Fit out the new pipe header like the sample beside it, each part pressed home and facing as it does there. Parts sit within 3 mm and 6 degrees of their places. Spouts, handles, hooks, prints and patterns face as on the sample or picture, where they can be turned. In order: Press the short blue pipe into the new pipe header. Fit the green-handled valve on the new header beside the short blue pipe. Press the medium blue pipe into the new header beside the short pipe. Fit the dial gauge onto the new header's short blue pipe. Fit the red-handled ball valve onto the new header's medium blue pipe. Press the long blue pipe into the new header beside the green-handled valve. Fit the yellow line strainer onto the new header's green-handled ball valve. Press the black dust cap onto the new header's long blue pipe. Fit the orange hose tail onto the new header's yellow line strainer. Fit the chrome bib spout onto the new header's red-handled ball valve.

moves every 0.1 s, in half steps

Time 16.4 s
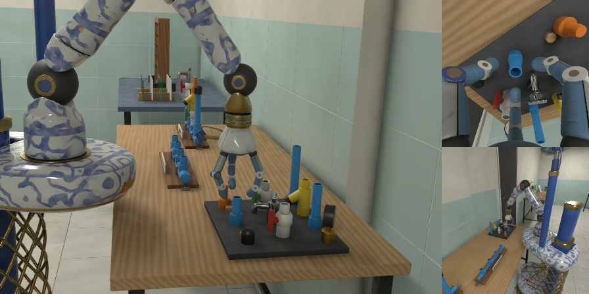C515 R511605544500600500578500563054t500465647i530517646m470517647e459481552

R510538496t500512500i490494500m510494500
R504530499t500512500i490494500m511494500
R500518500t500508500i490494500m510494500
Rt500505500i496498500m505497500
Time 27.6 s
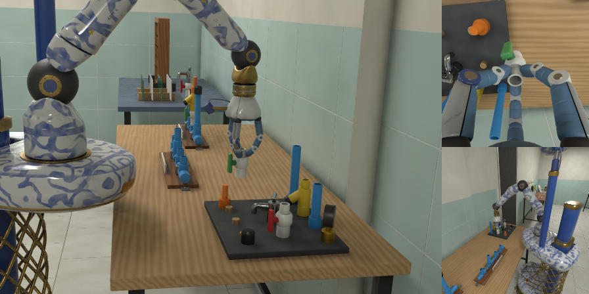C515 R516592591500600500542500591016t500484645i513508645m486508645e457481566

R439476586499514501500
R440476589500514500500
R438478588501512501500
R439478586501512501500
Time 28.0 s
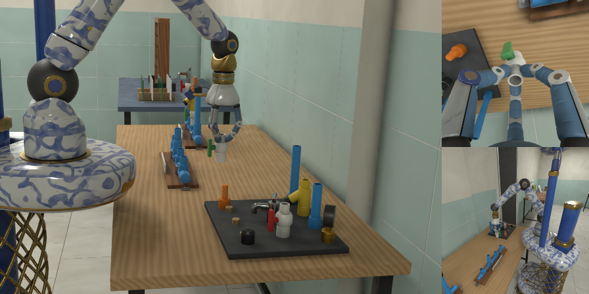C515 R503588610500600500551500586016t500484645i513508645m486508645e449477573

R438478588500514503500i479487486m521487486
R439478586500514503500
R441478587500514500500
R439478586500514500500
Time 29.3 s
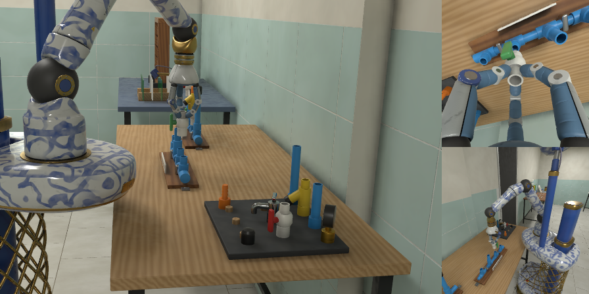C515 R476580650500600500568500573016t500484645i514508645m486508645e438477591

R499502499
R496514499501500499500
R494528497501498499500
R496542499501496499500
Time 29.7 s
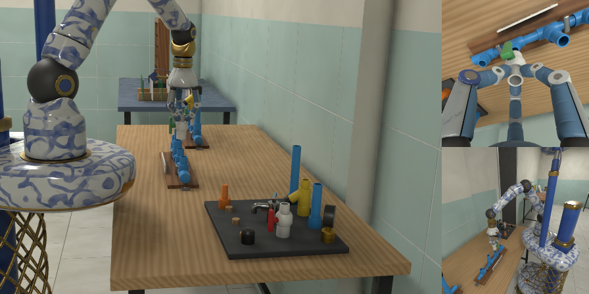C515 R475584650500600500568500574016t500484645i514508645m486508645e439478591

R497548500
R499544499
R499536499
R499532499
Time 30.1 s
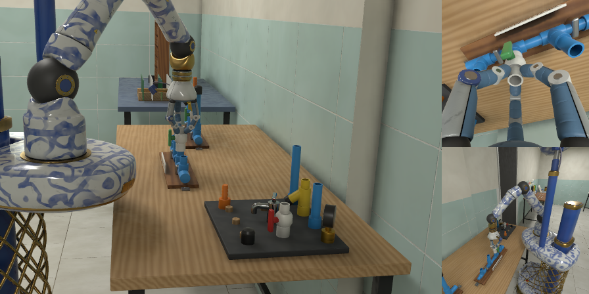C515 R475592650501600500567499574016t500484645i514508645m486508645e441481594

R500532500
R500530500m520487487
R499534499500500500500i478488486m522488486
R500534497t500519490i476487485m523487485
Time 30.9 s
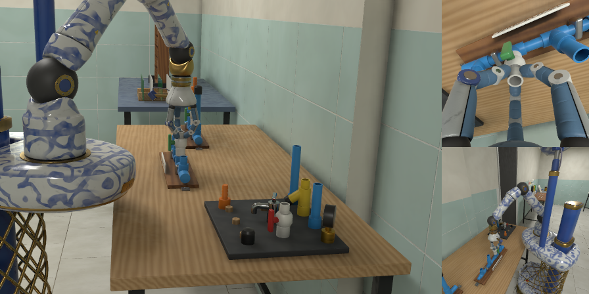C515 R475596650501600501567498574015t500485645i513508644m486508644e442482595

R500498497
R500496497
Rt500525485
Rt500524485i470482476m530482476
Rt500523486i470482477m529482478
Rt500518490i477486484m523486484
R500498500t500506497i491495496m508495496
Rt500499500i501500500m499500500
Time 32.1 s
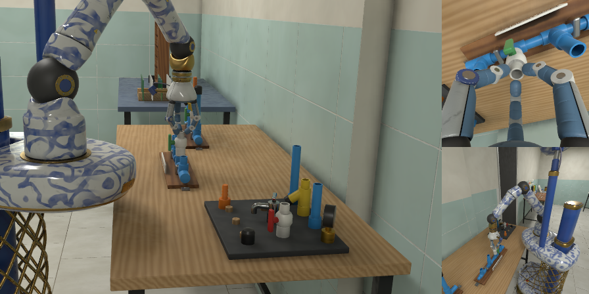C515 R475592649501600501567499574021t500482645i516510646m484510645e441480593

R537464453t500488501i510506500m489506501e494480469
R557476430500502500500t500489502
R566486419500504500500t500492501i507504501m493504501
R568494415i504502501m496502501
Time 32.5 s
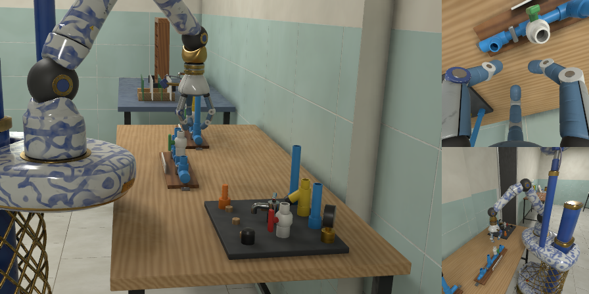C515 R486586635501600501568499573044t500470646i526515646m475515646e441476585

R569498414500504500500t500498500
R569502411499504499500
R568504412499504499500
R569506414500504500500
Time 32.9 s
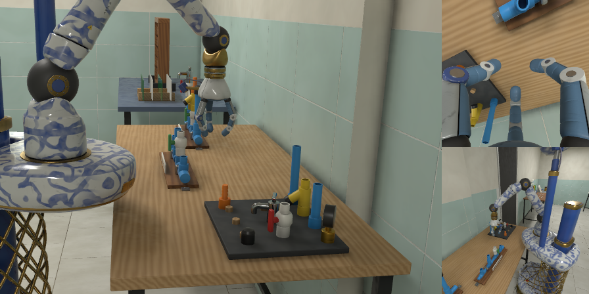C515 R501586616501600501570499571048t500468646i527516646m473516647e446476577

R570506412500504500500
R570504412499504499500
R569504414499504499500
R569506414
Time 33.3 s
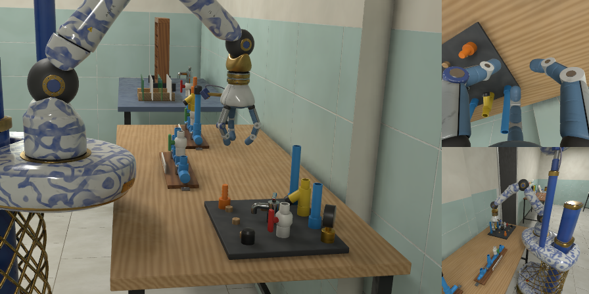C515 R516587597501600501572499569048t500468646i527516646m473516647e453479570

R569506414500504500500
R569504414
R569504414499504499500
R568506415499504499500
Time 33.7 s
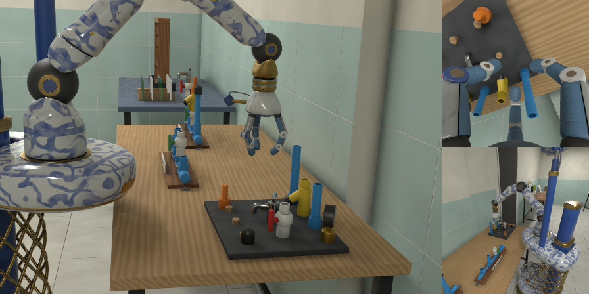C515 R530588578500600501574499567048t500468646i527516646m473516647e462484563

R568506412499504499500
R568506412499504499500
R569508414500504500500
R569510414501504499500
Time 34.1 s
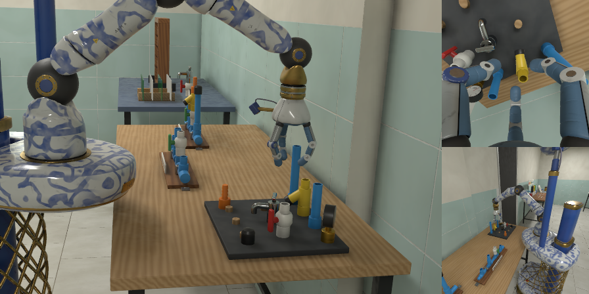C515 R545589558499600500576500565048t500468646i527516646m473516647e471494555

R563512420500504497500
R557512430
R541514448499502499500
R526514467
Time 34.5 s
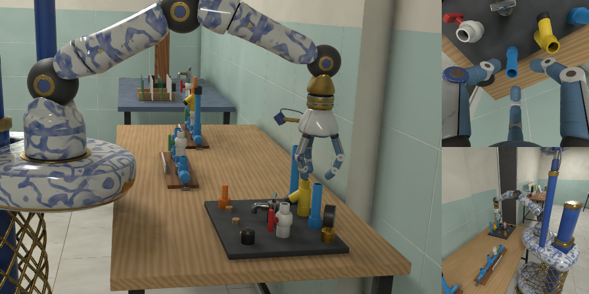C515 R556592544500600500577500563048t500468646i527516646m473516647e479506548

R512508484
hold
hold
hold
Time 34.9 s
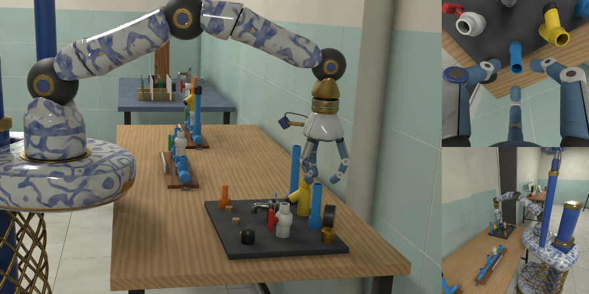C515 R559593541500600500578500563048t500468646i527516646m473516647e481508547

R499518501t500502500i498499500m502498500
R500534503t500508500i493496500m507496500
R500538503t500512500i490494500m510494500
R499530501t500512500i490494500m510494500
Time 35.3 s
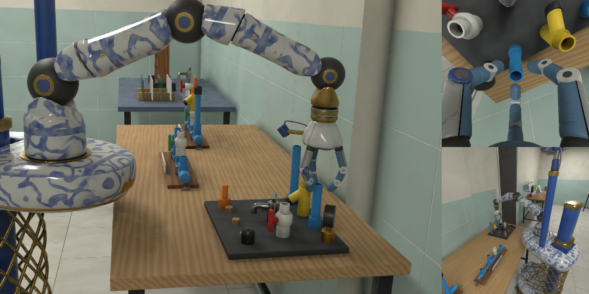C515 R559599541500600500578500563035t500475647i522513646m478513647e482511547

R497516500t500503499i496497498m505497498
R500506500t500514493i482489490m519489490
Rt500503500i497498500m503498500
R500498500t500510496i488494495m512493494
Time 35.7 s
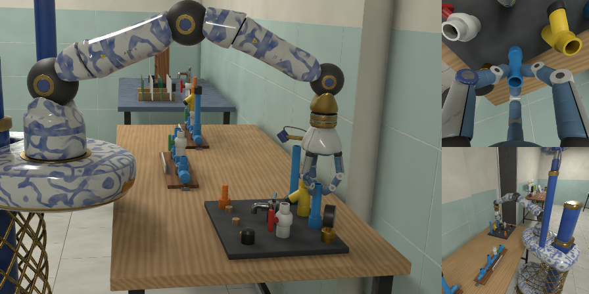C515 R559601541500600500578500563018t500483645i515508644m486508644e482511547

R500484500t500522488i474486482m526485481
R500470500t500530480i465480469m535480468
R497446503t500526483i468482473m532482473
R493426507t500524484i469483475m531483475
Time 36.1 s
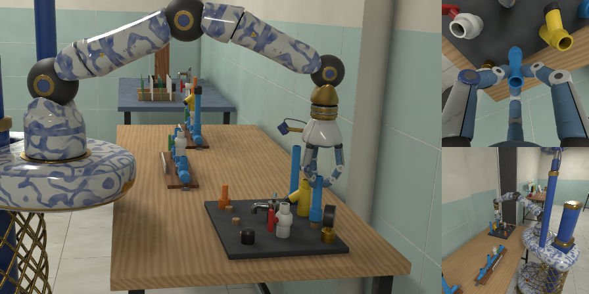C515 R558595542500600500578500563015t500485645i514508644m487508644e481508547

R486412523t500523485i470483476m530483476
R478406540
R464418560
R455436573
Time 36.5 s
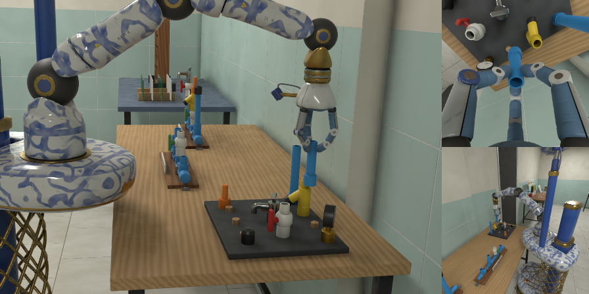C515 R555578548501600500578499563015t500485644i514508644m487508644e473496551

R449454584
R445468592500500503500
R442482594e457460545
R441492593
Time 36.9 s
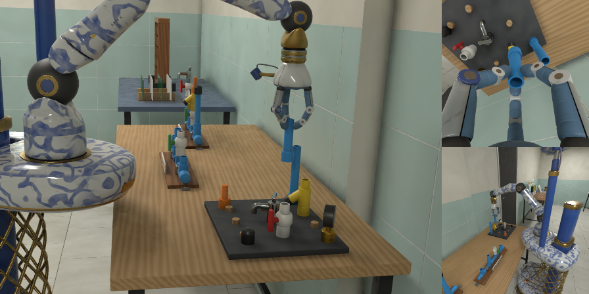C515 R542569569500600500578500563015t500485644i514508644m487508644e464486560

R440496597
R442498594i469483475m531483475
R442500594
R442500594
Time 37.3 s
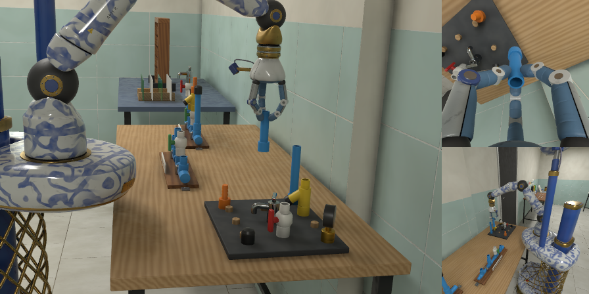C515 R530568590501600500578500563015t500485644i514508644m487508644e456480568

R441500596
R442500594
R442502594
R441500596
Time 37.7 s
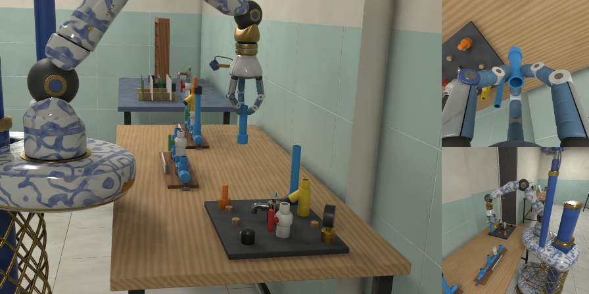C515 R517569612501600500578500563015t500485644i514508644m487508644e450478575

R442500594
R442500594
R441500596
R441500596
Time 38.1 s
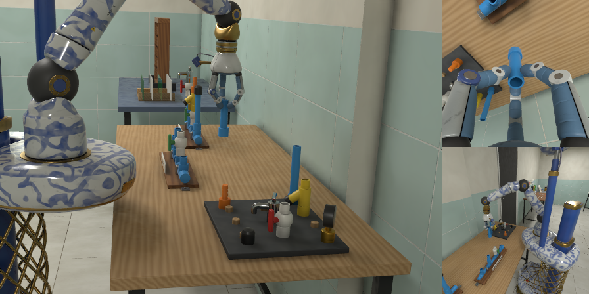C515 R505569633501600500578500563015t500485644i514508644m487508644e447478583

R442500594499500501500
R442500594
R442500594
R442502594
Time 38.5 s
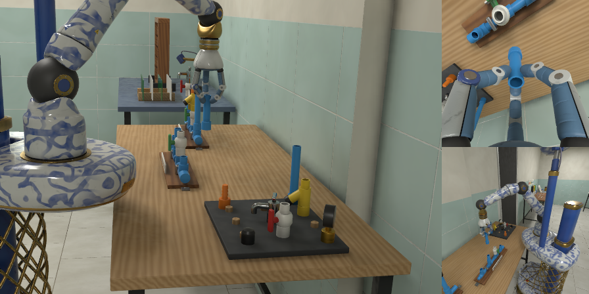C515 R492569654500600499578500563015t500485644i514508644m487508644e445482593

R442502594
R442502594
R442502594
R444504593
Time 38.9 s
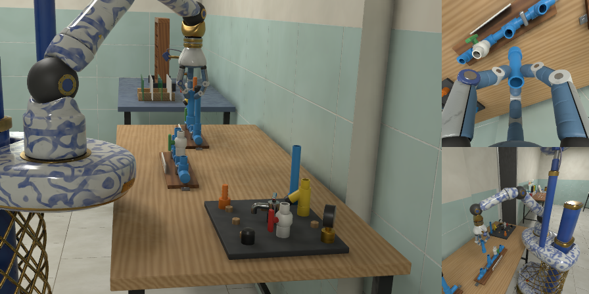C515 R480570675500600499578500563015t500485644i514508644m487508644e442489606

R447506590
R452508582
R464512560t500523486i468484474
R479512536
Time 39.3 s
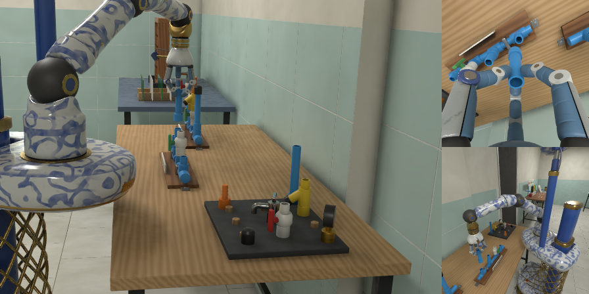C515 R470571692500600499578500563015t500485644i514508644m487508644e439500618

R490508516501500501500
hold
hold
hold
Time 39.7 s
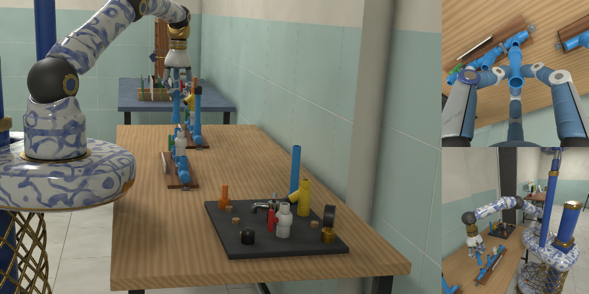C515 R469573694500600500578500563015t500485644i514508644m487508644e439502619

R500498500
R500502500
R497516500503500500500
R496532499504500499500
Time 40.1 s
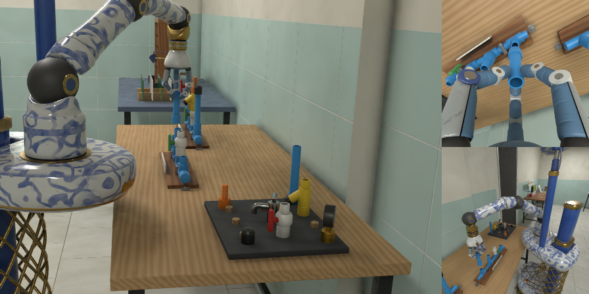C515 R468574694500600500578500563015t500485644i514508644m487508644e439502619

R496544499
R496552499501500499500
R499548499
R500538500
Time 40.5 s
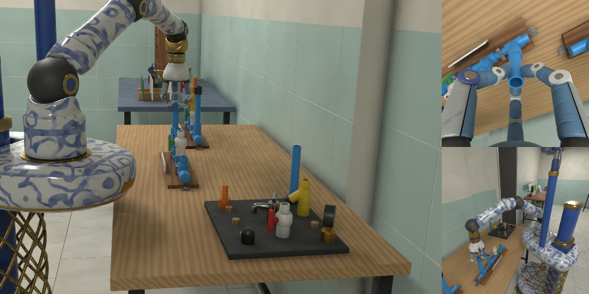C515 R468585694501600502578498563015t500485644i514508644m487508644e439503619

R500534500
R500534500t500522487m531484475
R500532500
R500532497
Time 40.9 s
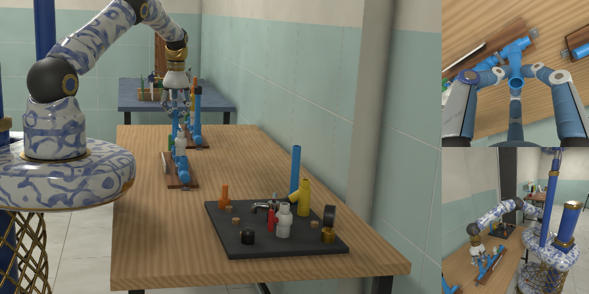C515 R468590695501600502578498563015t500485644i514508644m487508644e440504620

R501534499t500524484i469482475m531482475
R500530500t500526483i468481473m532481473
R501520499t500528481i466480470m534480470
R501510499i465480469m535480469
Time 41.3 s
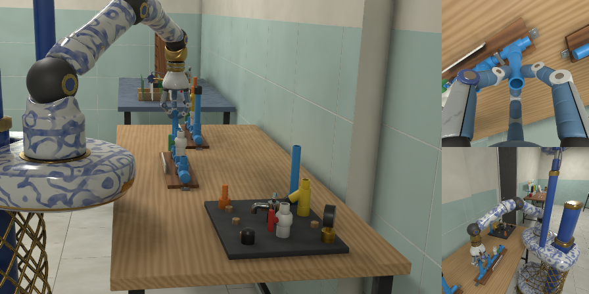C515 R468590694501600503578497563015t500486643i514508643m487508643e440504620

R503502500
R503496500
R500494500
hold
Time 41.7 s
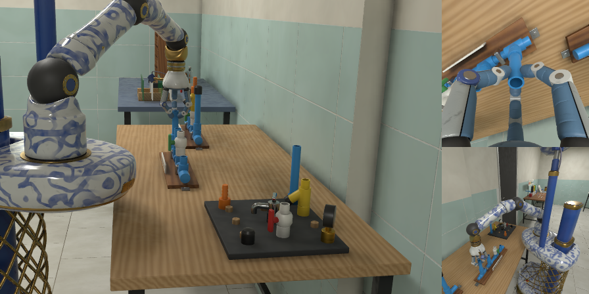C515 R468590694501600502578498563015t500485644i514508644m487508644e440504620

hold
R501496499t500516491i480488487m520488487
Rt500500499i499500500m501500500
R501486499t500499500i501500500m499500500
R501474499t500499500i501501500m499501500
R504458493t500499499m499501499
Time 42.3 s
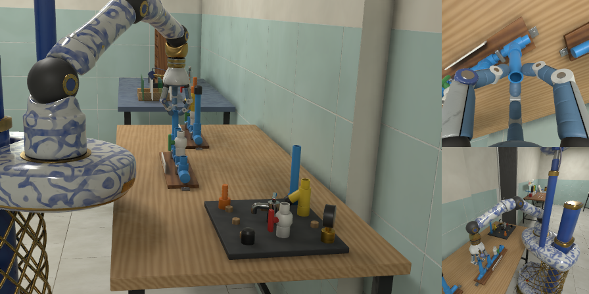C515 R468587694501600502578498563020t500482645i517509645m485509645e440503620

R511452480t500499499i501501499m498501499
R527462449t500490501i507505500m491505501
R542476421t500484502i514508501m485508502
R550490407t500479502i518510502m482510502
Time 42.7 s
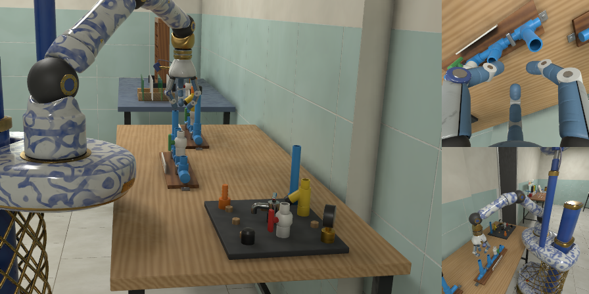C515 R475579682501600502578498563043t500470645i525515645m475514645e441494611

R553498404t500479502i519511502m481511502
R555504403
R555506403t500492500
R555508403
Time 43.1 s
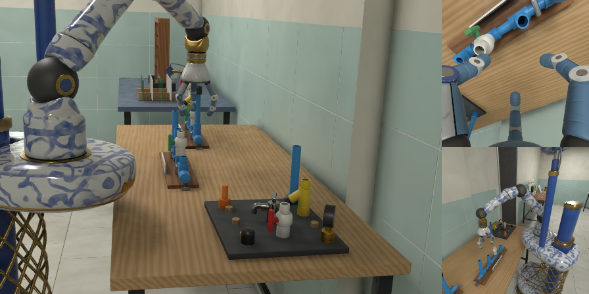C515 R486580660501600502578498563078t500453647i541524647m460523647e445485598

R555510403
R555510403
R553512404499498499500
R555512403
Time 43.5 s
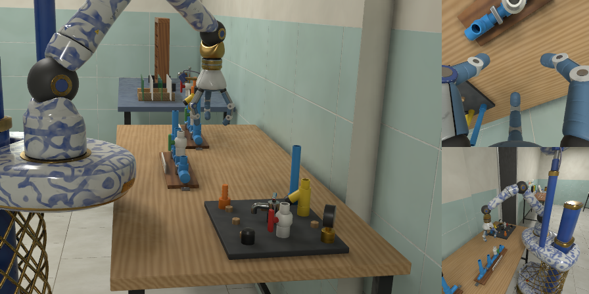C515 R498583639501600502577498564080t500452646i541524647m459523647e448481588

R556510404
R555510406
R553510404
R553510404
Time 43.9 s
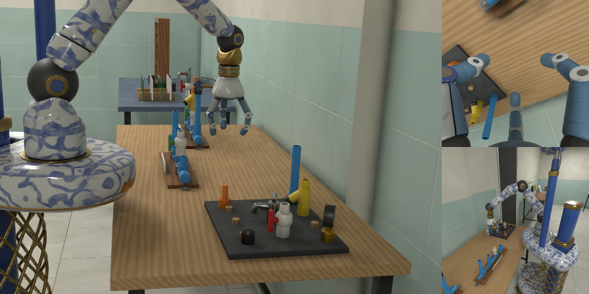C515 R510585618501600502577498564080t500452646i541524647m459523647e452480579

R555510403e518504470
R555512406
R553512407
R555510403
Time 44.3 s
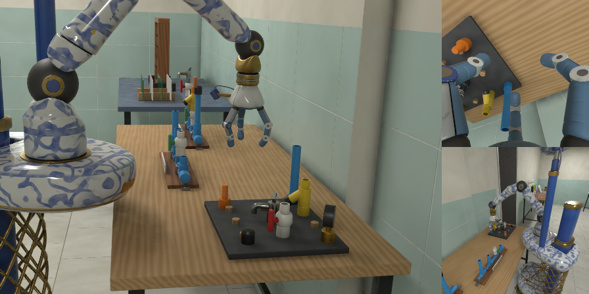C515 R521588597500600502577499564080t500452646i541524647m459523647e457481571

R556510401
R553512404
R556510404
R555510406
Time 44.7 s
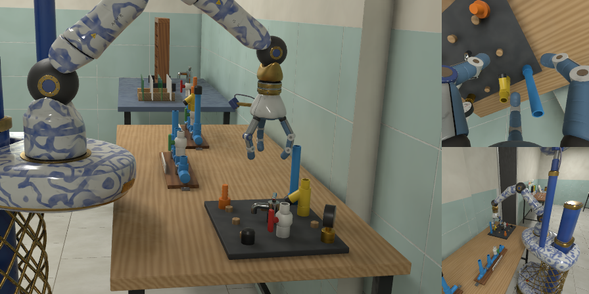C515 R533590575500600501577499564080t500452646i541524647m459523647e463485562

R553512404
R555512403
R555510403
R555510406
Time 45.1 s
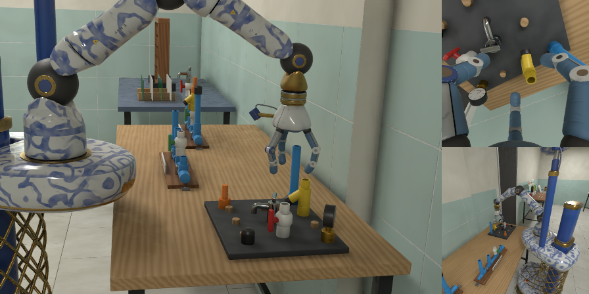C515 R545592554500600501577499564080t500452646i541524647m459523647e471493553

R555512406
R553514404
R552514406499498499500
R552516408
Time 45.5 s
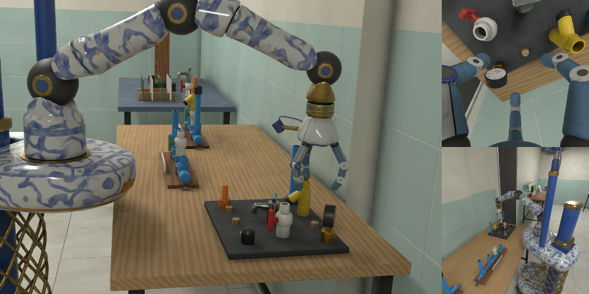C515 R556595533499600501577500564080t500452646i541524647m459523647e479506543

R547518420
R533518443
R522516463
R511510483
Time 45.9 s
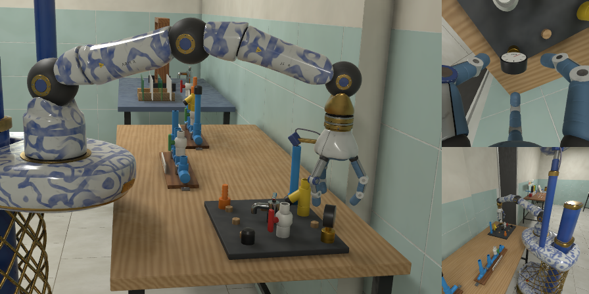C515 R562599522499600501576500564080t500452646i541524647m459523647e484520537

hold
hold
hold
hold
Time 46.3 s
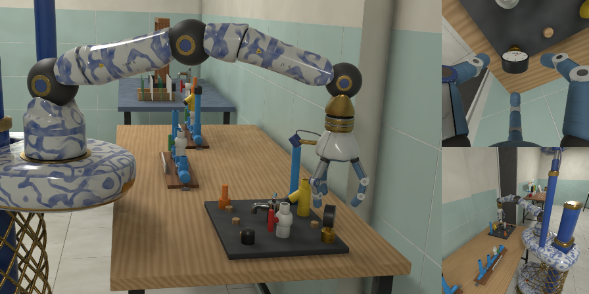C515 R562599522500600500577500564080t500452646i541524647m459523647e484521537

R499524501499500499500t500503500i498499500m503499500
R497552500t500509500i493496500m507496500
R497570500t500512500i490494500m510494500
R499574499t500512500i489494500m511494500
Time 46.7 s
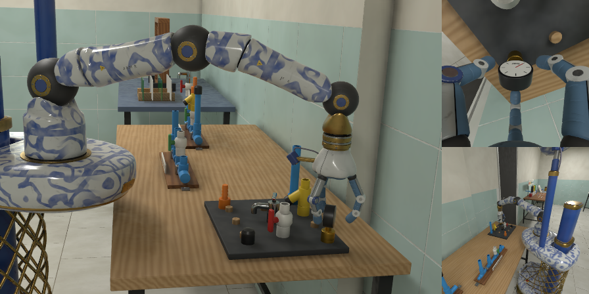C515 R562609522500600500576500564066t500460647i536521647m465520647e485524537

R499562499t500512500i489494500m511494500
R500544500t500512500i489494500m511494500
R500520500t500512500i489493500m511493500
R500506500t500504499i493496498m506496498
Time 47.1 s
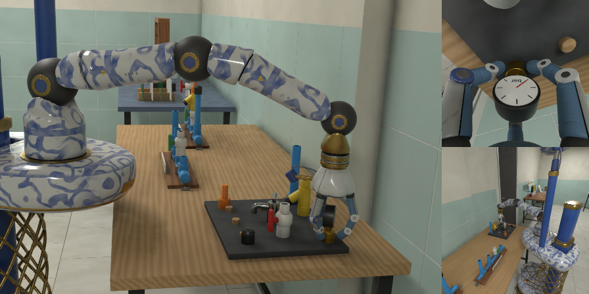C515 R562619522500600500576500565033t500476647i522512647m479512647e486530537

Rt500516493i479488489m521488489
Rt500503500i497498500m502499500
Rt500511496i486492494m514492494
Rt500523488i472484481m528484481
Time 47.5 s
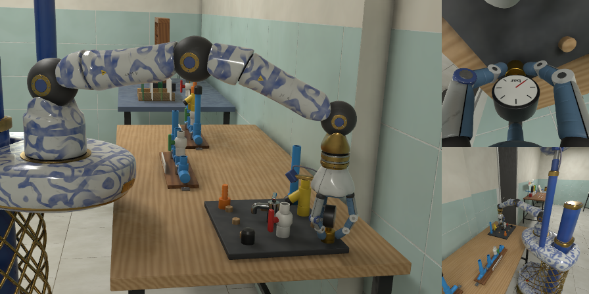C515 R562619522500600500576500565027t500479646i518511646m482510646e486530537

R500488500t500529482i465479471m535480471
R499472501t500524486i469482477m529483478
R493452507500498500500t500520489i474484482m524486484
R488438519500496500500t500514494i481488489m517491491
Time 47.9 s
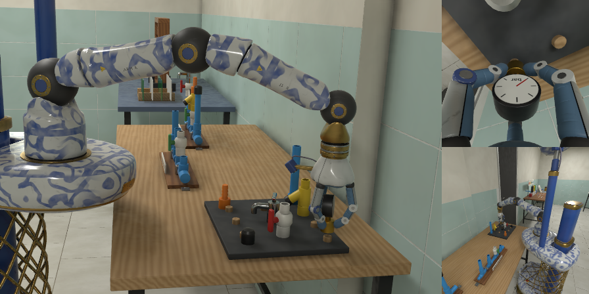C515 R561612523501600500576500565024t500480645i518511646m484508645e485525537

R473436543500494500500t500516493i479486487m520490489
R456444569500492500500t500518491i476485484m522489486
R449456584500492500500t500520490i475484483m524488485
R447468587501492501500i476485484m523489486
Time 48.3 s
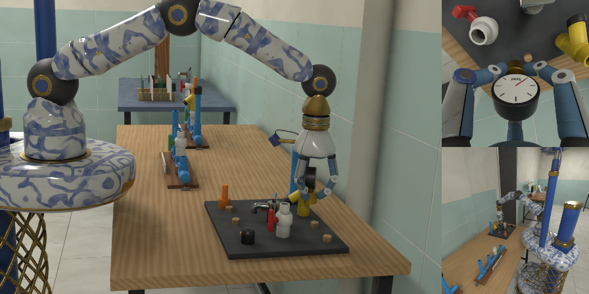C515 R552601538501600500572499569024t500479646i517511646m484509645e479506543

R444476590500490503500t500519491i477485485
R444480590500492503500m522489487
R442482592501492501500
R444484590501492501500t500518491i478485486m521490488
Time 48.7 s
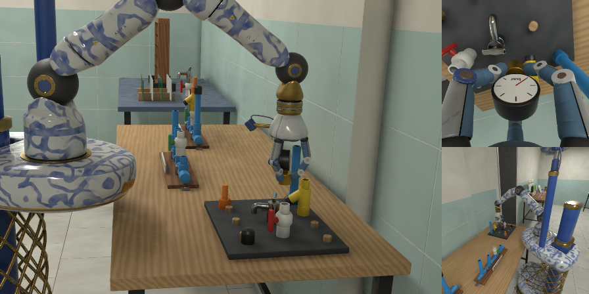C515 R540597557501600500568499574024t500479646i518510646m484509645e471493552

R445484589499492501500
R447486590499492501500
R444486590501490501500
R444486590501490501500
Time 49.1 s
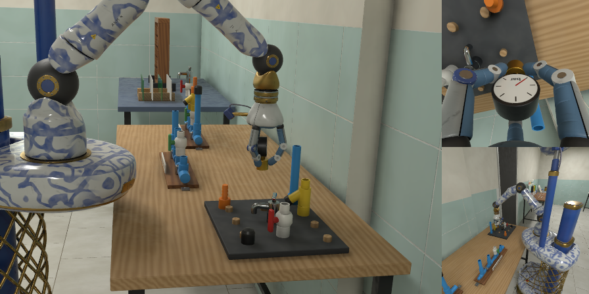C515 R528594577501600500562499578024t500479646i518510646m484509645e464486560

R445486589500492503500
R445486589500492503500
R444486590501492501500
R445486589500492500500
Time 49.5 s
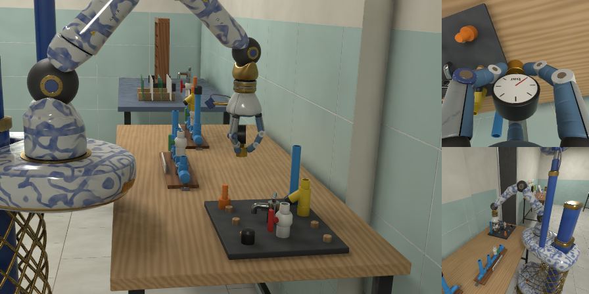C515 R517591597501600500558500582024t500479646i518510646m484509645e457481568

R445486589500492500500
R444486590501492501500
R445486589501490501500
R445486589500490500500
